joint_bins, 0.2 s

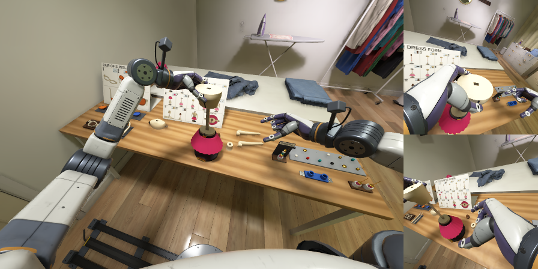R joints 72 104 -81 134 77 -19 79, 450 -292 273, 28 77 -58, 94 -34 0, 57, tips 15 -2 125, 15 96 126, 6 44 74, -10 40 66, -21 39 60. L joints 63 12 -37 89 72 -70 51, 583 -92 362, -31 -76 -57, -93 38 0, 76, tips 15 -1 125, 21 -96 127, 4 -89 125, -12 -90 122, -28 -102 104. Torso joints 640. Base. Head -8 46. Camera 130 -11 613, 69 -10 -72, -14 -99 0

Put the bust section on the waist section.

128 128 128 128 128 128 128 153 128 128 128 128 128 128 128 128 128 128 128 128 128 128 128 114 130 126 130 125 136 120 163 128 128 128 128 128 128 128 128 128 128 128 128 128 128 128 128 128 128 128 128 128
